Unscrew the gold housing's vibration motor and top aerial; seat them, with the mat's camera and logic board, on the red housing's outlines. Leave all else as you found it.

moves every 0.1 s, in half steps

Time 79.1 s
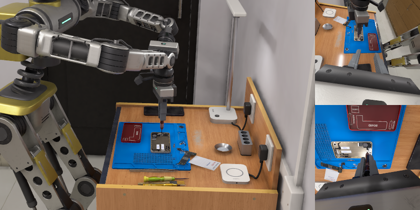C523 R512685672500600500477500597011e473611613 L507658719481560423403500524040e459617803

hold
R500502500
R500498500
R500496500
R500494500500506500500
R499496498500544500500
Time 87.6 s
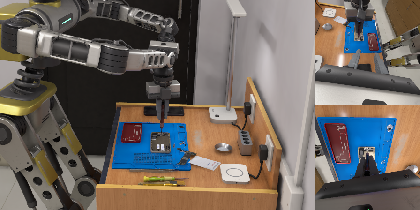C523 R511684672500600500597500523011e473611613 L507658719481560423403500524040e459617803

R501500502500612500500
R500500500500612500500
R500500500500612500500
R499500498500612500500
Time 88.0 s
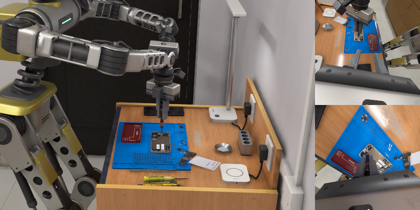C523 R512684672500600500577500436011e473612613 L507658719481560423403500524040e459617803

R499500498500612500500
R500500500500612500500
R501500502500612500500
R500500500500612500500
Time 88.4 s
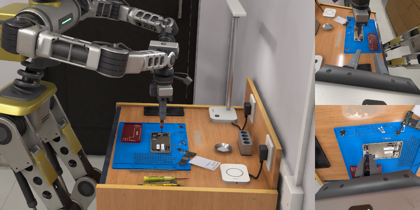C523 R512684672500600500505500400011e473613613 L507658719481560423403500524040e459617803

R500500500500612500500
R500500500500612500500
R500500500500612500500
R500500500500612500500
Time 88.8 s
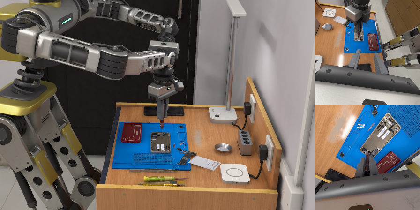C523 R512684672500600500430500429011e472615613 L507658719481560423403500524040e459617803

R500500500500612500500
R500500500500612500500
R500500500500606500500
R500500500500566500500
